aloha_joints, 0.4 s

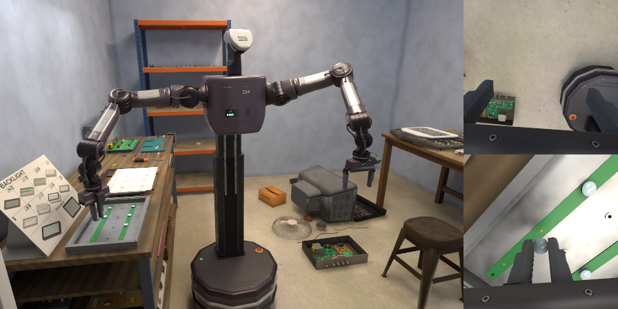R joints 6 91 -40 74 -57 10 32, 312 -635 826, 0 0 -100, -71 71 0, 17. L joints -49 121 13 96 -48 16 119, 440 456 896, 0 0 -100, 0 -100 0, 110. Torso joints 765. Base. Camera 1490 -347 1418, -93 21 -30, 23 97 -1
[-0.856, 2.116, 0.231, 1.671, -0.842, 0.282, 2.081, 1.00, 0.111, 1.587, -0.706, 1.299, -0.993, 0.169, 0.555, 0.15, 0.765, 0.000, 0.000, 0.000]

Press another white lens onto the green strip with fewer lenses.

[-0.865, 2.123, 0.236, 1.664, -0.839, 0.286, 2.083, 1.00, 0.115, 1.581, -0.701, 1.294, -1.000, 0.164, 0.550, 0.07, 0.765, -0.001, 0.000, -0.001]
